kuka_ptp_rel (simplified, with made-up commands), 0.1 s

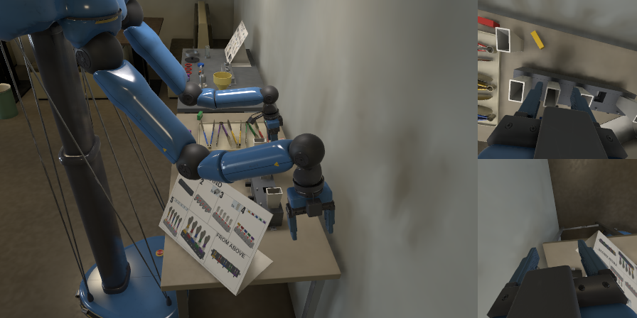R joints 33 43 79 0 -109 57, 591 -550 376, 18 -12 -98, -98 -1 -18, 79. L joints -10 30 70 -1 -91 12, 642 121 204, 16 0 -99, 3 -100 1, 57. Torso joints 837. Base. Camera 328 -1095 992, 11 81 -58, 99 -11 4

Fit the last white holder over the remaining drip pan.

R: PTP_REL {A1 0.00, A2 -0.04, A3 0.12, A4 0.00, A5 -0.06, A6 0.00}
L: PTP_REL {A1 2.09, A2 0.20, A3 0.35, A4 0.28, A5 0.73, A6 -1.64}
